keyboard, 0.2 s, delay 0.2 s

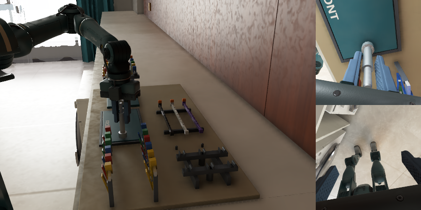R -362 223 325, 0 100 0, -58 0 -82, 110. L -117 392 866, 0 100 0, 96 0 -30, 24. Base. Camera 481, -1 37 93, 100 2 0

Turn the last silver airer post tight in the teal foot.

L> x24
